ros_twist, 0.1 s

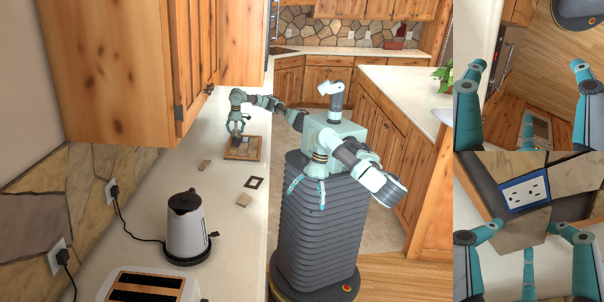R 301 -558 64, 1 -1 -100, 98 21 1, 66, tips 0 -55 147, 36 22 146, -22 13 146. L 363 319 148, 17 5 -98, -89 -42 -18, 142, tips 0 82 147, 71 -41 147, -71 -41 147. Base. Camera 1100 1232 891, -34 -83 -44, -92 38 1

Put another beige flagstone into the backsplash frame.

right_twist: {linear: {x: -0.003, y: -0.003, z: -0.010}, angular: {x: 0.00, y: 0.00, z: 0.00}}
right_gripper: {position: 0.051}
right_thumb: {thumb_x: 0.000, thumb_y: 0.000, thumb_z: 0.000}
right_index: {index_x: 0.000, index_y: 0.000, index_z: 0.000}
right_middle: {middle_x: 0.000, middle_y: 0.000, middle_z: 0.000}
left_twist: {linear: {x: 0.000, y: 0.000, z: 0.000}, angular: {x: 0.00, y: 0.00, z: 0.00}}
left_gripper: {position: 0.142}
left_thumb: {thumb_x: 0.000, thumb_y: 0.000, thumb_z: 0.000}
left_index: {index_x: 0.000, index_y: 0.000, index_z: 0.000}
left_middle: {middle_x: 0.000, middle_y: 0.000, middle_z: 0.000}
cmd_vel: {linear: {x: 0.000, y: 0.000}, angular: {z: 0.00}}
